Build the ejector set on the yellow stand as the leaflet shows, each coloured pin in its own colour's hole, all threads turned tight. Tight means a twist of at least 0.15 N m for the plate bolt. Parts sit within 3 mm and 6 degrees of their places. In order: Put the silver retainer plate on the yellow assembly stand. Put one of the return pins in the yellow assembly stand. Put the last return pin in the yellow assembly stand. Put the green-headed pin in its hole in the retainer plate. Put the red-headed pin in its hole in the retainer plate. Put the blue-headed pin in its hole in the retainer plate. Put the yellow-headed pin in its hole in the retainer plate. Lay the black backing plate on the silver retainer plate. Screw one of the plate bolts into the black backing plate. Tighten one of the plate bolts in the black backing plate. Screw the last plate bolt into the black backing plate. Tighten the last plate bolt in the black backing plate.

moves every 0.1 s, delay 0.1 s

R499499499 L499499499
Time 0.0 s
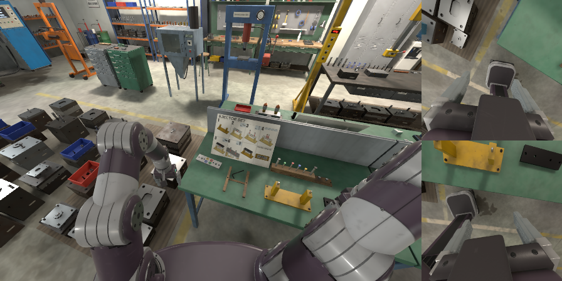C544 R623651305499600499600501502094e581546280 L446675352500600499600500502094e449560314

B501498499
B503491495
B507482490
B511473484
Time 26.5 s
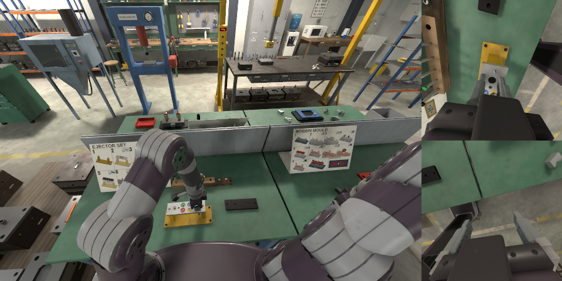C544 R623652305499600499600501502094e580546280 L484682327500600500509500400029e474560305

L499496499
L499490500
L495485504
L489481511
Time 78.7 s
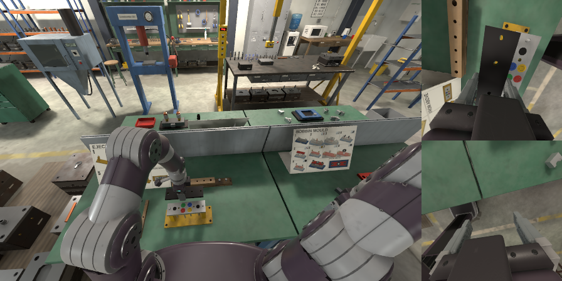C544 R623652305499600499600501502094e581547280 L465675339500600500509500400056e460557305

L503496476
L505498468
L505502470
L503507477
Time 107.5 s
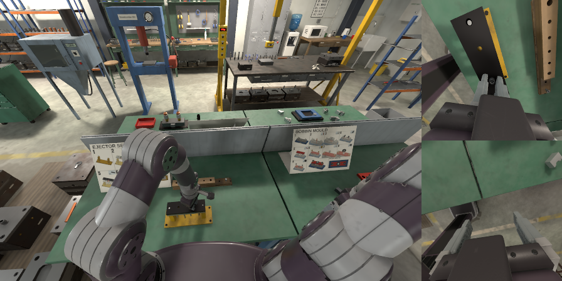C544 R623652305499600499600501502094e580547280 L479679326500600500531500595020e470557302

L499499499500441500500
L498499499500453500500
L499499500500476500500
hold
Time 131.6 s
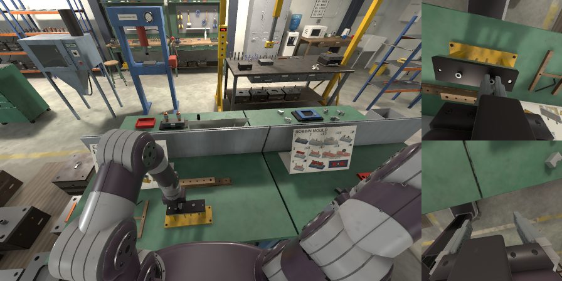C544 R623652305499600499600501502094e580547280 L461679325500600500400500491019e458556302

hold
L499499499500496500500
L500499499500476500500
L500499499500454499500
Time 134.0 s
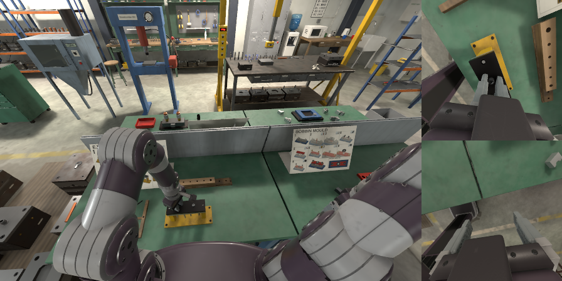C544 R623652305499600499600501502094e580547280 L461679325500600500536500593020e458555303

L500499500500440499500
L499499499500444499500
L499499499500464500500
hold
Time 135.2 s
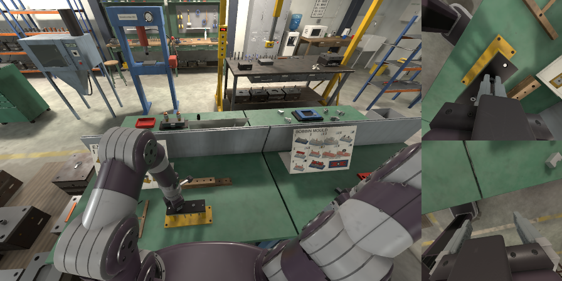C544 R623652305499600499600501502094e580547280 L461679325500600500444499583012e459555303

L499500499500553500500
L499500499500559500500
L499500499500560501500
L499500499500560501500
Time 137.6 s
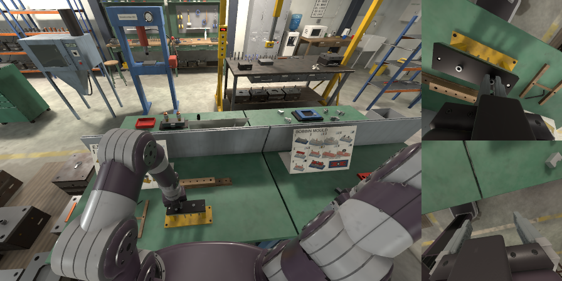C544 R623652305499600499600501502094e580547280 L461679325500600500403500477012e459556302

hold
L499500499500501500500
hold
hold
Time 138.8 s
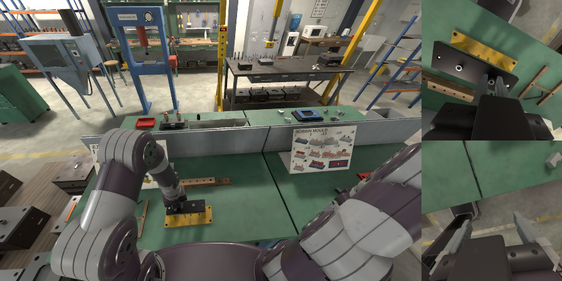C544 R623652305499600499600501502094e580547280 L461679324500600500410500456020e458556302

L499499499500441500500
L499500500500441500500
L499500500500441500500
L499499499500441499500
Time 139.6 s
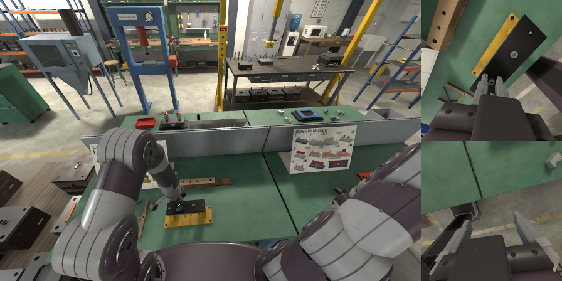C544 R623652305499600499600501502094e580547280 L461679325500600500559500419020e458556302

L499499499500440500500
L499499499500440500500
L499499499500441499500
L499499499500441499500
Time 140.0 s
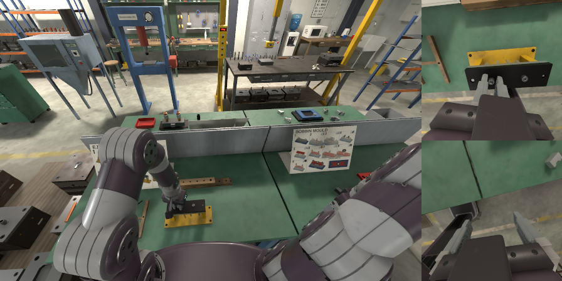C544 R623652305499600499600501502094e580547280 L461679325500600500600500493020e459555303

L499500499500440499500e500501498
L499500499500440499500
L499499499500441499500
L499499500500440499500
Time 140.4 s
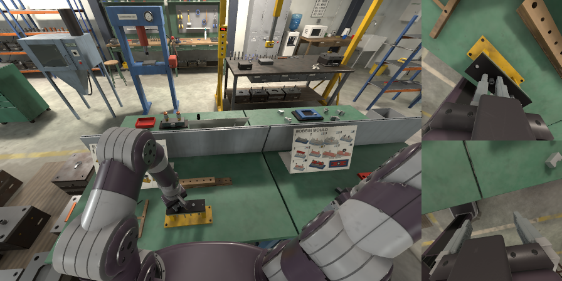C544 R623651305499600499600501502094e580547280 L461678324500600500569500572020e458555302

L500500499500441500500
L500499499500441500500
L499499499500440499500
L499499499500440499500
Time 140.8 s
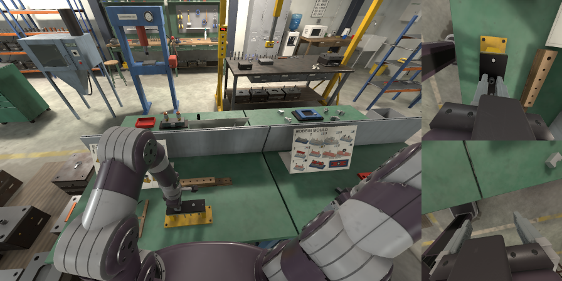C544 R623651305499600499600501502094e580547280 L461678324500600500489500599020e459555302

L499500499500454499500
L499500499500477500500
hold
L499499499500499500500
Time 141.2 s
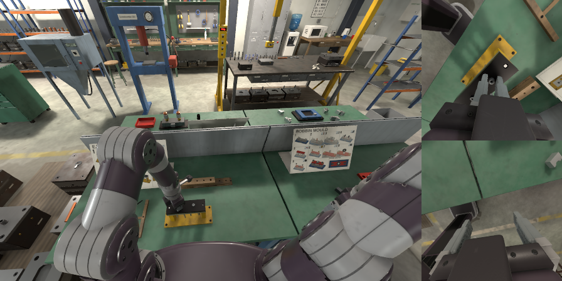C544 R623651305499600499600501502094e580547280 L461678324500600500440500580020e459555303

hold
hold
L499500500500501500480
hold
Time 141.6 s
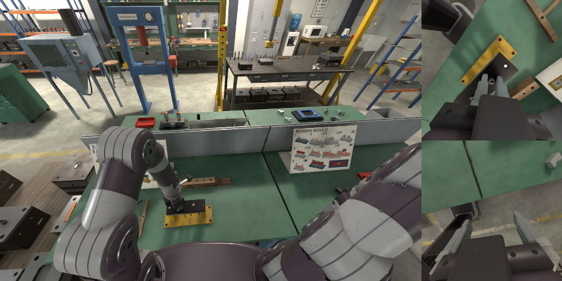C544 R623651305499600499600501502094e580547280 L461678324500600500440500580020e458555302

hold
hold
L499499499500513500500
L499500499500536500500
L499500499501553500500
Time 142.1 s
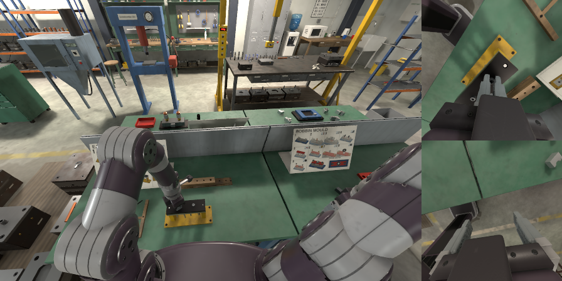C544 R623651305499600499600501502094e580547280 L461678325500600500446500584012e459555303

L499500499501558500500
L499500499500559500500
L499500499500559501500
L499500499500560501500
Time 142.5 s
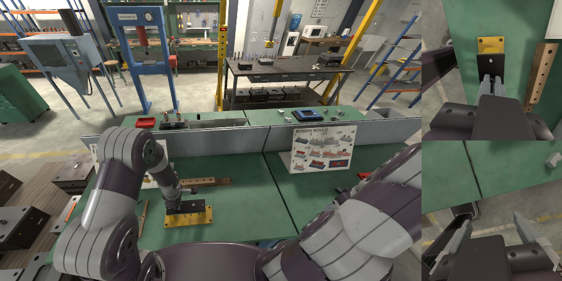C544 R623651305499600499600501502094e580547280 L461678325500600500523500597012e458555303

L499500499500559500500
L499500499500560500500
L499500499500560501500
L499500499500559501500
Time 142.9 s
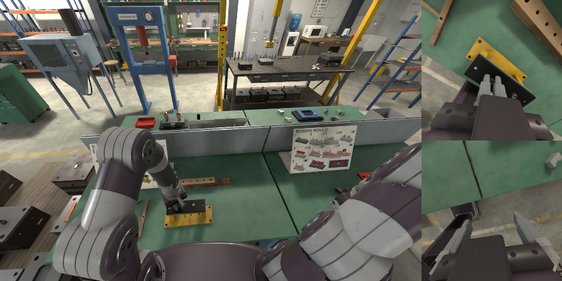C544 R623651305499600499600501502094e580547280 L461678324500600500589500545012e458555302

L499500499500559501500
L499500499500559500500
L499500499500559500500
L499500499500559501500
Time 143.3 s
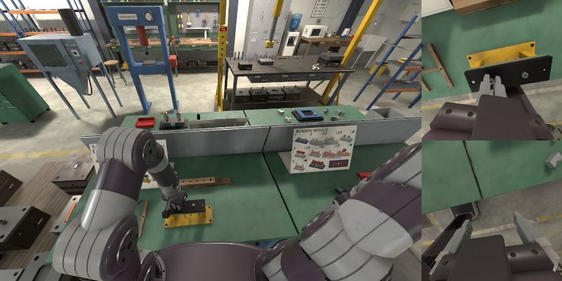C544 R623651305499600499600501502094e580547280 L461678324500600500592500461012e458555302

L499500499501559501500
L499500499501560500500
L499500499500559500500
L499500499500560501500
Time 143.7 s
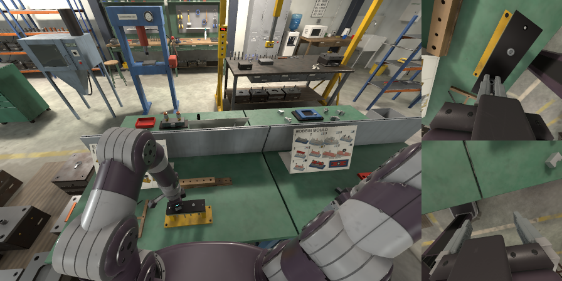C544 R623651305499600499600501502094e580547280 L461678324500600500530500405012e458555302

L499500499501560501500
L499500499501559500500
L499500499500559500500
L499500499500559500500
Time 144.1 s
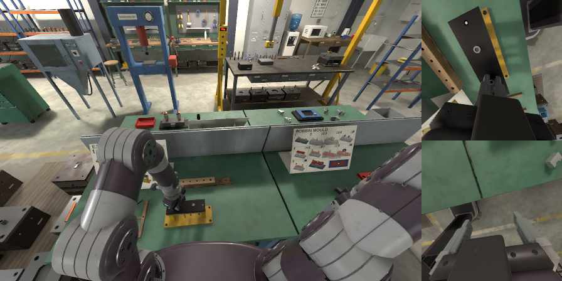C544 R623651305499600499600501502094e580547280 L461679324500600500446500416012e458555302

L499500499500559500500
L499500499501546500500
L499500499501524500500
hold
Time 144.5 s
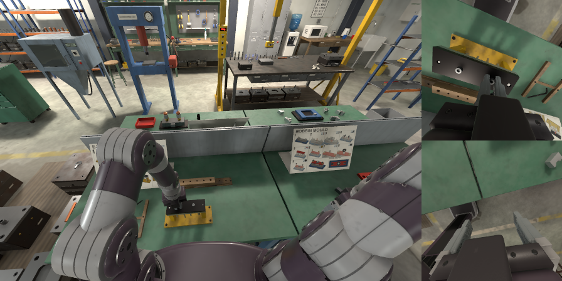C544 R623651305499600499600501502094e580547280 L461679324500600500402500479012e458555302

hold
L499499499500500500510
L499499499500500500508
hold
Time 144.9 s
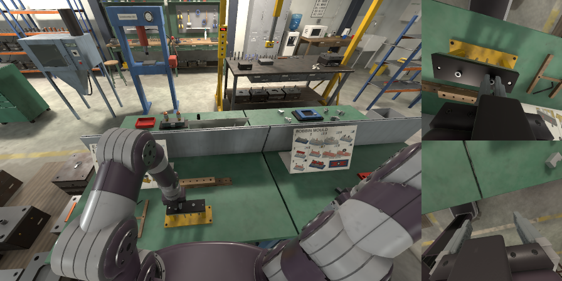C544 R623651305499600499600501502094e580547280 L461679324500600500401500486019e458555302

hold
L499500500500496500500
L499500500500475500500
L499500499500453500500
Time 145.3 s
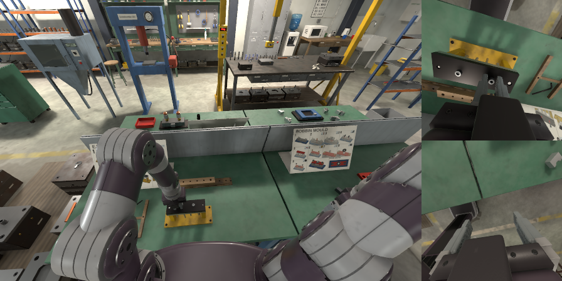C544 R623651305499600499600501502094e580547280 L461679325500600500402500480020e458555302

L499499499500443499500
L499499499500441499500
L499499499500440499500
L500500499499441500500
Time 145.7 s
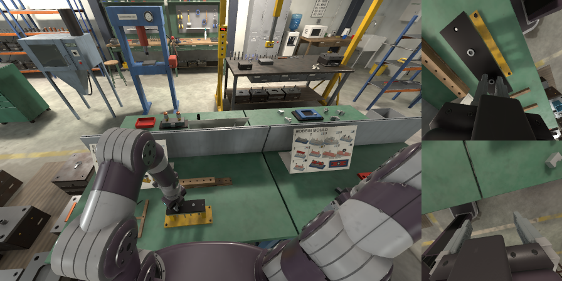C544 R623651305499600499600501502094e580547280 L461678325500600500448500414020e458555302

L500500499499440500500
L499499499500440499500
L499499499500440499500
L499499499500440500500
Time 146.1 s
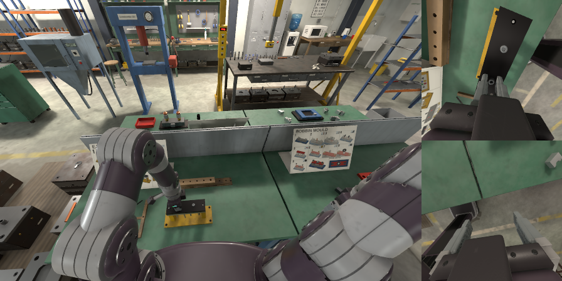C544 R623651305499600499600501502094e580547280 L461678324500600500533500406020e458555302

L499500500500440500500
L499499500500440499500
L499499499500440499500
L499499499500440499500
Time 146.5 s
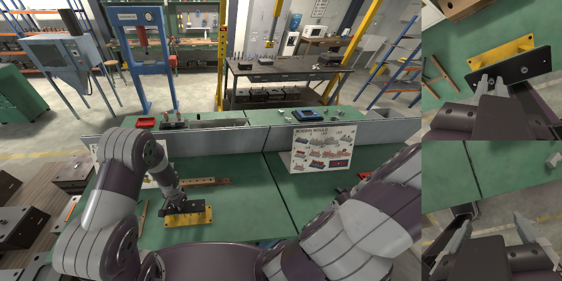C544 R623651305499600499600501502094e580547280 L461678325500600500594500465020e458555302

L499500499500441499500
L499500499500440499500
L499499499500441500500
L499499499500441500500
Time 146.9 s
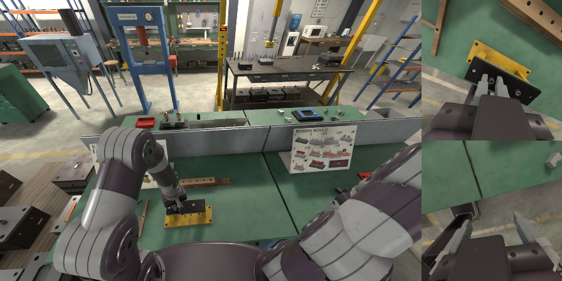C544 R623651305499600499600501502094e580547280 L461678325500600500587500549020e458555302

L500499499500441499500
L499499499500440499500
L499500499500441499500
L499500499500440499500
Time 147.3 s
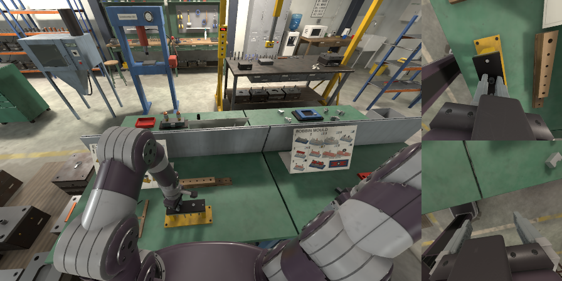C544 R623651305499600499600501502094e580547280 L461678324500600500508500600020e458555303

L499499499500441499500
L499499499500445500500
L499500499500465500500
L499500499500486500500
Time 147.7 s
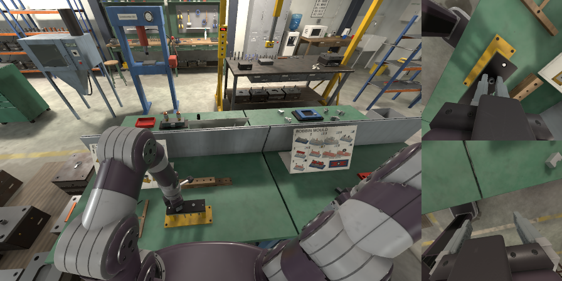C544 R623651305499600499600501502094e580547280 L461678324500600500442500581020e459555303

hold
hold
L500499500500501500480
hold
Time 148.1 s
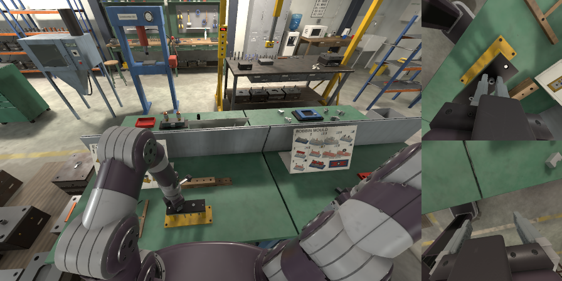C544 R623651305499600499600501502094e580547280 L461678325500600500438500578012e459555303

hold
hold
L499499499500504499500
L499500499500524500500
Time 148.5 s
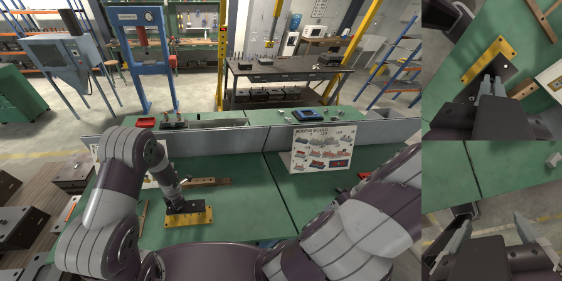C544 R623651305499600499600501502094e580547280 L461678325500600500438500579011e459555303

L499500499501546500500
L499500499501557500500
L499500499500560500500
L499500499500559501500
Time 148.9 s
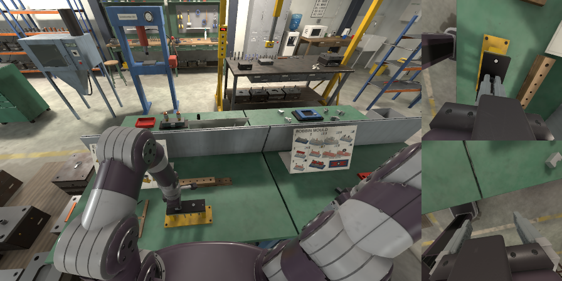C544 R623651305499600499600501502094e580547280 L461678325500600500499500600011e458555303

L499500499500559501500
L499500499500559500500
L499500499500559500500
L499500500500560501500
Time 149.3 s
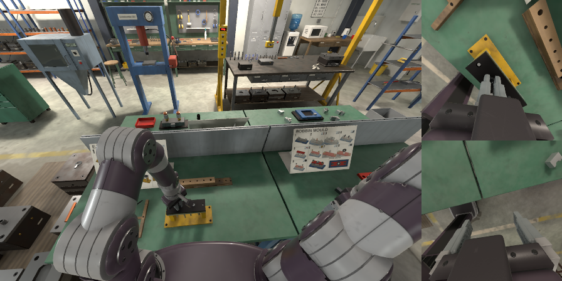C544 R623651305499600499600501502094e580547280 L461678324500600500582500557011e459555302

L499500500500559501500
L499500500500559500500
L499500500501560500500
L499500500501560500500
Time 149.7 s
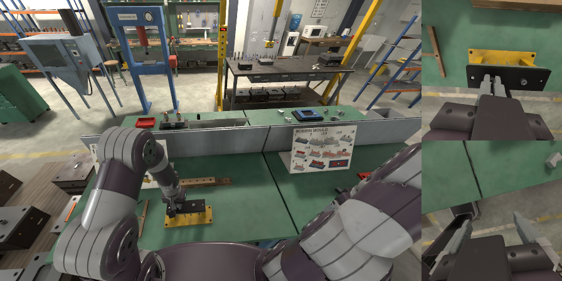C544 R623651305499600499600501502094e580547280 L461678325500600500599500484011e458555303

L499500500501559501500
L499500500500559501500
L499500500500559501500
L499499499501558500500
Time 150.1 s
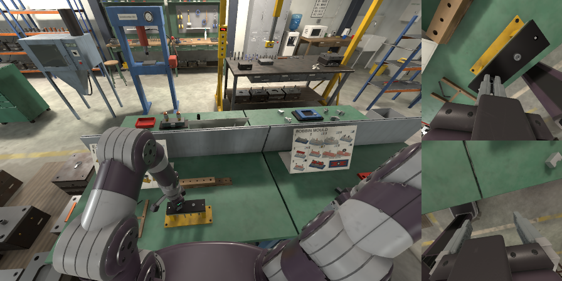C544 R623651305499600499600501502094e580547280 L461678325500600500552500414011e458555302

L499499499501559500500
L499499499500559501500
L499499499500560501500
L500499499501559500500
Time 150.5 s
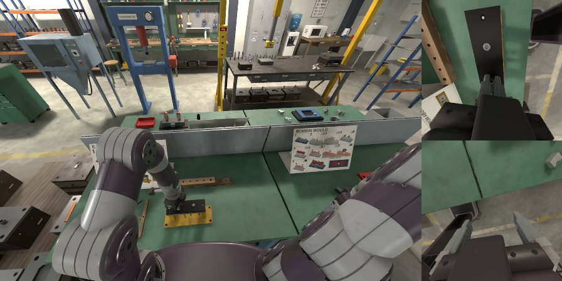C544 R623651305499600499600501502094e580547280 L461678324500600500469499405011e458555302

L500499499501559500500
L499499499500559500500
L499499499500556500500
L499499499500536500500
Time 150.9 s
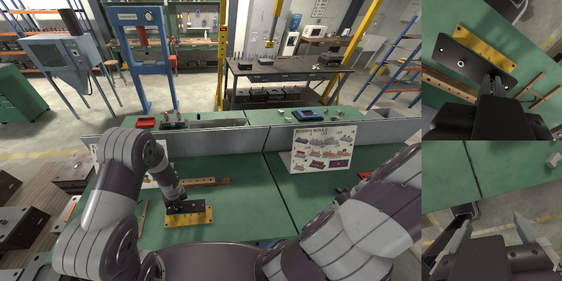C544 R623651305499600499600501502094e580547280 L461678324500600500407500462011e459555302

hold
hold
hold
L499499499500500500510
hold
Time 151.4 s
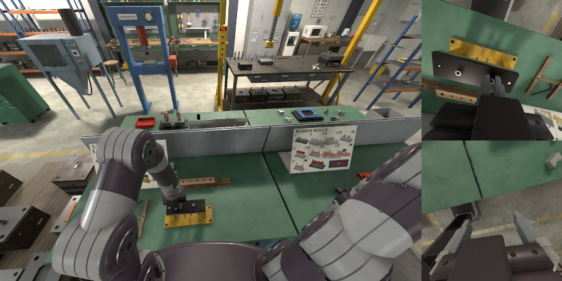C544 R623651305499600499600501502094e580547280 L461678324500600500402500482011e458555302

hold
hold
L499500499500487500500
L499500499500464500500
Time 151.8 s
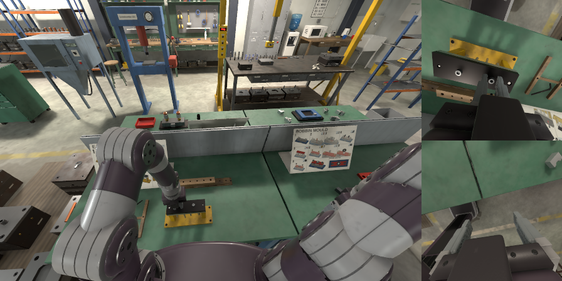C544 R623651305499600499600501502094e580547280 L461678325500600500402500482021e458555302

L499499499500447499500
L499499499500441499500
L499499500500440500500
L500500500500440500500
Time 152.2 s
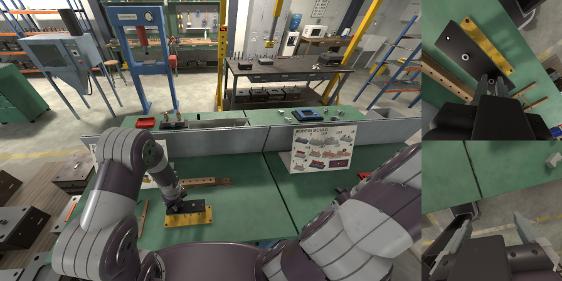C544 R623651305499600499600501502094e580547280 L461678324501600500433500425021e458555302

L500500499500440500500
L499499499500440500500
L499499499500441499500
L499499499500440499500
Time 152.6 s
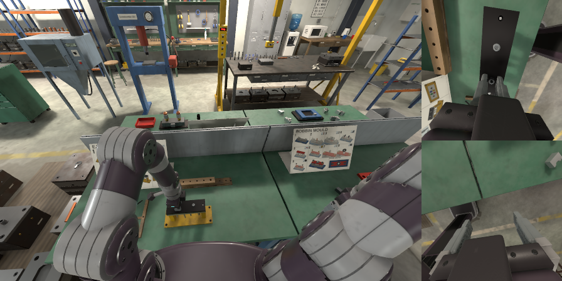C544 R623651305499600499600501502094e580547280 L461678325500600500514500401021e459555302

L499500499500440499500
L499500499499440499500
L499499499499440499500
L499499499500440500500
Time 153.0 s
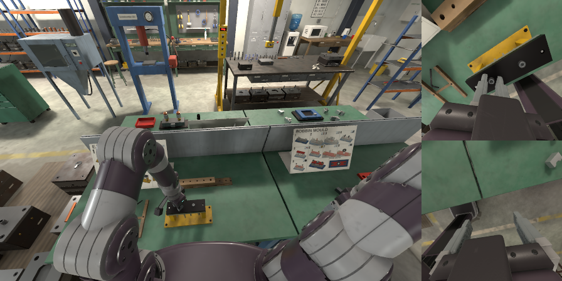C544 R623651305499600499600501502094e580547280 L461678325500600500585500447021e458555303

L499499499500440500500
L499499499500440499500
L499499499500440499500
L499500499500441499500
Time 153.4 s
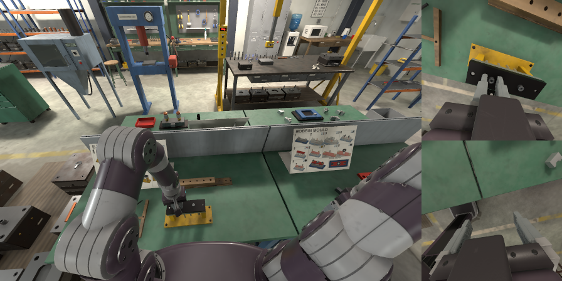C544 R623651305499600499600501502094e580547280 L461678325500600500595500531021e458554303

L499500499500441499500
Re500499500 L499500499500440500500e500501497
L499499499500440500500
L500499499500440499500
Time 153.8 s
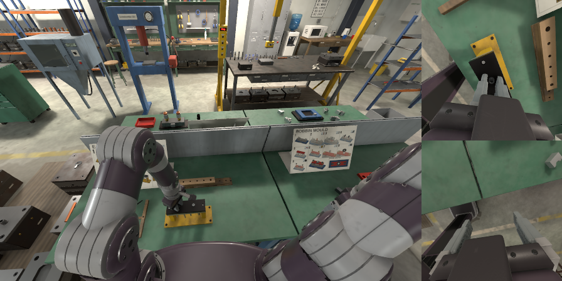C544 R623651305499600499600501502094e580546280 L461678324500600500537500593021e458555302

L500499499500440499500
L499499500500440499500
L499499500500453500500
L499500499500476500500
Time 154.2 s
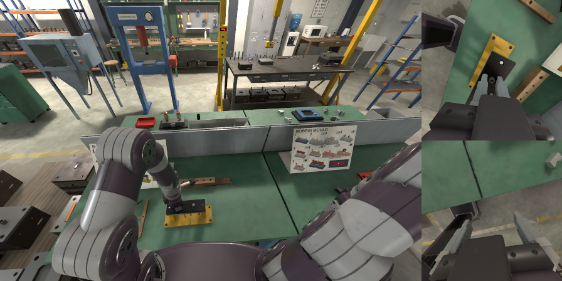C544 R623651305499600499600501502094e580546280 L461678325500600500453500588021e458554302

L499500499
hold
hold
L499499499500501500479
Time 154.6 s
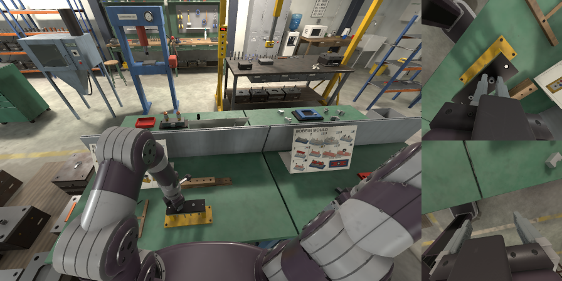C544 R623651305499600499600501502094e580546280 L461678325500600500435500576021e458555302

hold
hold
hold
L499499499500512500500
